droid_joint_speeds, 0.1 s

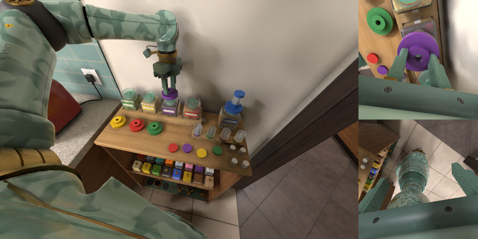R joints 160 74 -110 124 -116 151 -159, 299 -340 323, 0 -1 -100, -49 -87 1, 110. L joints 126 45 -118 93 140 -99 151, 520 275 167, -1 0 -100, 98 -18 -1, 36. Torso joints 310. Base. Head 27 48. Camera 147 36 464, 59 31 -74, 46 -89 0

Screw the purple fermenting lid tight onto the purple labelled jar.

[0.00, -0.01, 0.00, 0.00, 0.01, -0.01, 0.01, 0.00, 0.00, 0.00, 0.00, 0.00, 0.00, 0.00, 0.00, 0.72, 0.000, 0.000, 0.000, 0.00, 0.00, 0.00]
